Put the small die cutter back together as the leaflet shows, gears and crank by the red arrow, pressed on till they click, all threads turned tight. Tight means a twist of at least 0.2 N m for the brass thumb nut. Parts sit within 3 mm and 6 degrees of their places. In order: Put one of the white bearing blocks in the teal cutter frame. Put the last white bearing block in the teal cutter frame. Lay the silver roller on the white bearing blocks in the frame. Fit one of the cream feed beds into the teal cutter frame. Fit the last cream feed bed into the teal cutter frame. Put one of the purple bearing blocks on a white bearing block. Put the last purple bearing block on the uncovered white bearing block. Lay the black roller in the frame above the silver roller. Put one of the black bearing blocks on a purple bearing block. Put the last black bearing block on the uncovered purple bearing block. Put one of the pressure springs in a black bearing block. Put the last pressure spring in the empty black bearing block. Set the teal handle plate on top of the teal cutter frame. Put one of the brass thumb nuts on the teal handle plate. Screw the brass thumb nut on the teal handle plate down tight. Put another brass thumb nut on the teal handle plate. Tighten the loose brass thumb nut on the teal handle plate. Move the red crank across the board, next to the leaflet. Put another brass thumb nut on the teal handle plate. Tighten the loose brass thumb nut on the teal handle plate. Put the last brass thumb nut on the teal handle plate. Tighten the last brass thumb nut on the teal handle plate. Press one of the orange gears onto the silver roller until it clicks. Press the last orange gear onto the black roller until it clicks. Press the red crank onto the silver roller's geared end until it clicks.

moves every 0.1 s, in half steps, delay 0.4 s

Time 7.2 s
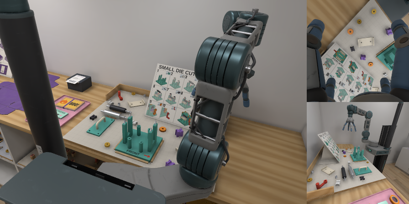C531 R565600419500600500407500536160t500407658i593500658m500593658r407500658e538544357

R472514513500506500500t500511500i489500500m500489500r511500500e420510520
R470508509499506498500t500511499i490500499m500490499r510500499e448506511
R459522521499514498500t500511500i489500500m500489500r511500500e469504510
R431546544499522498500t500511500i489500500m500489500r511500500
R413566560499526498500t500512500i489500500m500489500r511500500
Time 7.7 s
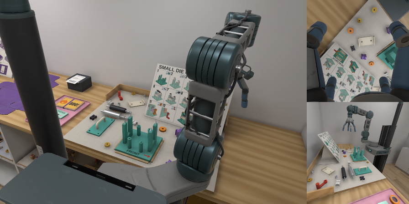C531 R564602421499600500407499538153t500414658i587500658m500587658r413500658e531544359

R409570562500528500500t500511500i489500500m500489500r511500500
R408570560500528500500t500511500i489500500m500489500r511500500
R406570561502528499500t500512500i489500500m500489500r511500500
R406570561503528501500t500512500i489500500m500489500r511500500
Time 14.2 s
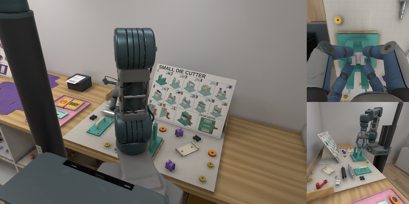C531 R477638442500600500593500537031t500475657i526500657m500525657r474500657e490544377

hold
hold
R502504499
R502508499
R502512499
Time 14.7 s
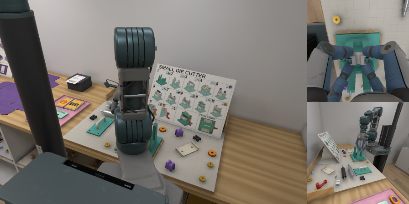C531 R477641441500600500593500536031t500475657i526500657m500525657r474500657e490544378

R500512500
hold
hold
hold
R502516499
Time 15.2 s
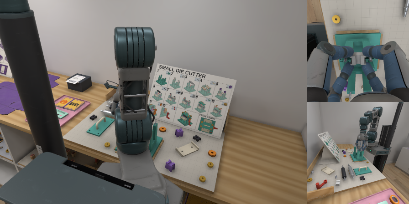C531 R477643441500600500593500536031t500475657i526500657m500525657r474500657e490544378

R502534499
R500546500
R500550500
R502552499
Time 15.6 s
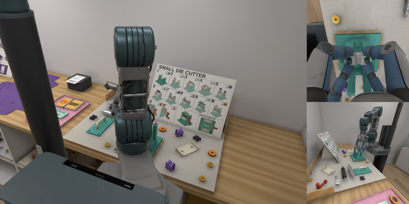C531 R477644441500600500593500536031t500475657i526500657m500525657r474500657e489544379

R502548499
R502536499
R502524499
R502518499
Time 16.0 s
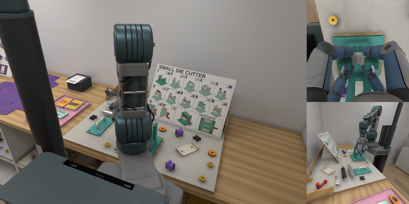C531 R477652441500600500593500536031t500475657i526500657m500525657r474500657e488544385

R500514500t500504499i492500497m500494498r507500497
Rt500501499i497500499m500498499r502500499
Rt500499500i501500500m500501500r499500500
Rt500497500i503500500m500503500r497500500
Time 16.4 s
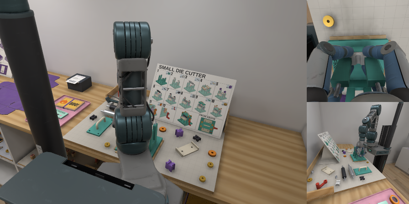C531 R477660441500600500593500536031t500475657i526500657m500525657r474500657e487544391

Rt500495500i505500500m500505500r495500500
Rt500493500i507500500m500507500r494500500
Ri505500500m500505500
hold
Rr497500501
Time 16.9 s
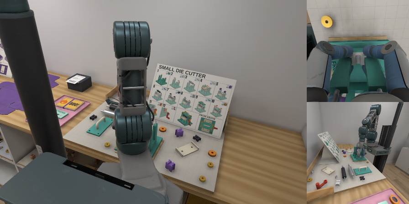C531 R477662441500600500593500536035t500473657i528500657m500527657r472500657e487544393

hold
Rr497500501
Rr497500501
hold
Rr496500501
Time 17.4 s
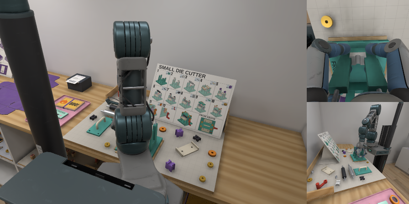C531 R477662441500600500593500536048t500467657i534500657m500533657r468500657e487544393

R501492497
R501476497
R500454500t500500501m500500501
R500430500r501500500
R500414500
R500406500
R501404502
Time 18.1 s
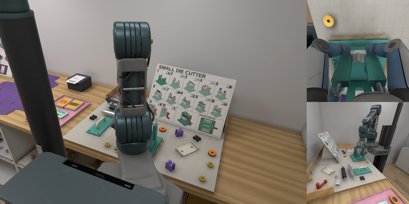C531 R477659441500600500593500536048t500467657i534500657m500533657r465500658e487544391

R501406502r501500500
R501418502
R500438500
R498462501
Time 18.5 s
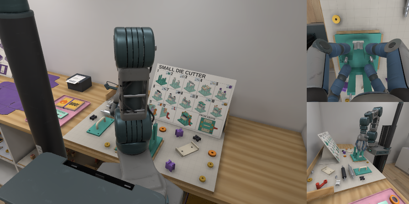C531 R477641441500600501593500536048t500466658i534500657m500533658r466500658e489544378

hold
hold
hold
B500500499
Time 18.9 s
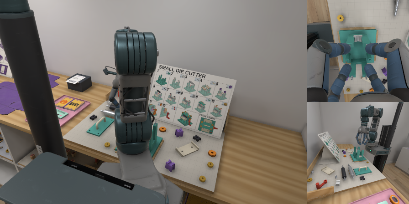C531 R477625441500600501593500536048t500466658i534500657m500533658r466500658e491545371

B498500494
B496500486
B494500478
R503500501 B492500471
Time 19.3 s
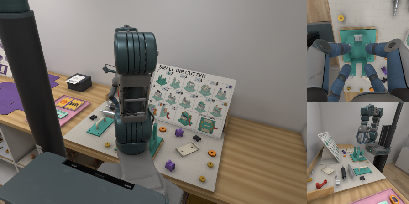C531 R477624441500600500593500536048t500466658i534500657m500533658r466500658e491545371

R503500501 B490500464
B488500457
B486501451
B485501446
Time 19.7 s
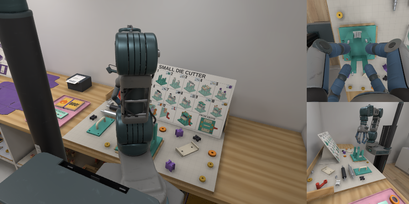C531 R481624440500600500595500532048t500466658i534500657m500533658r466500658e491545370

R501500499 B483501441
B481501437
B480501431
B479501427
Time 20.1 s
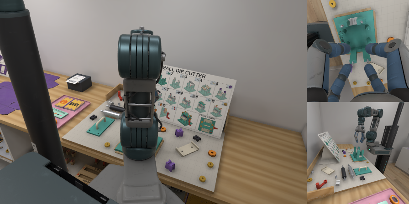C531 R494624436500600500598500519048t500466658i534500657m500533658r466500658e494545365

R502500501500502500500 B478502423
B478502420
B477502419
B476502418
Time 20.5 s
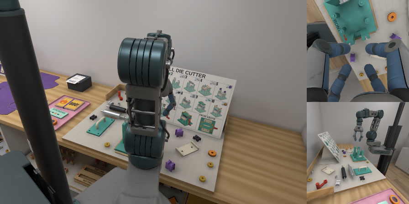C531 R510624426500600500600500499048t500466658i534500657m500533658r466500658e497545357

B476502417
B476502416
B476502417
B476502418
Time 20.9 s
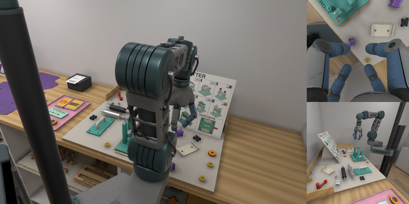C531 R528625410500600500597500474048t500466658i534500657m500533658r466500658e498545347

B477502420
B478502422
B478502425
B479502428
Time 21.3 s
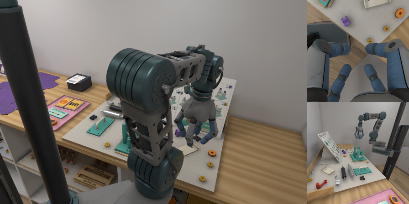C531 R542624390500600500587500451048t500466658i534500657m500533658r466500658e497545336

B480502432
R500500500 B482502437
B483502443
B485502448
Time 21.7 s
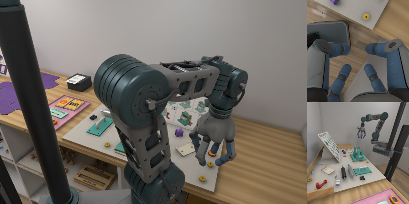C531 R549624368500600500573500432048t500466658i534500657m500533658r466500658e493545327

B487501453
B488501459
B490501465
R498498501 B492501472
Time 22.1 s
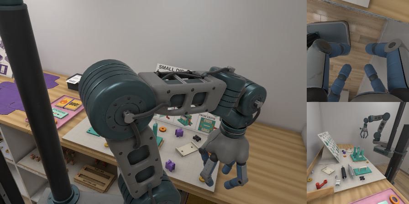C531 R551624350500600500559500419048t500466658i534500657m500533658r466500658e488545319

R501500502 B494501479
R501500502500498500500 B496501486
R499500503 B498501493
B496501501
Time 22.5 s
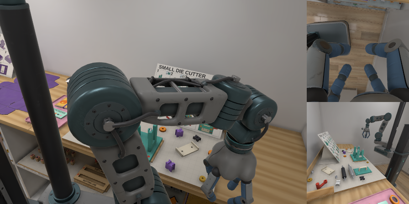C531 R550624338500600500549500413048t500466658i534500657m500533658r466500658e484545315

R500500500 B489501511
B478500524
R496498502 B467500539
B458499550
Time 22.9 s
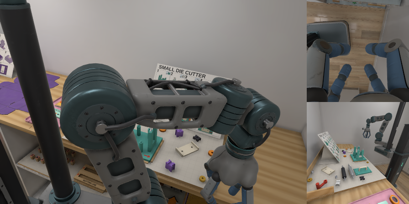C531 R550624335500600500546500411048t500466658i534500657m500533658r466500658e482545314

B450498559
R498500501 B443496567
B437495571
R496498501 B434495572
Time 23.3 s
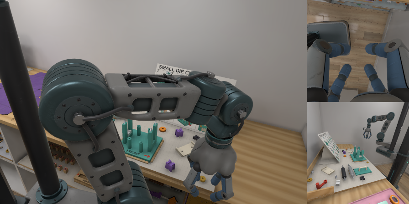C531 R537624345500600500552500415048t500466658i534500657m500533658r466500658e473545318

B433495571
B434495570
B436495567
B440495562
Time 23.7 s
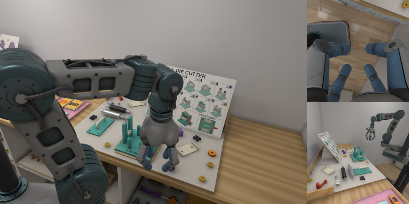C531 R503624367500600500567500426048t500466658i534500657m500533658r466500658e447545328

R502500498 B446496555
B453496545
B462497536
B472498525
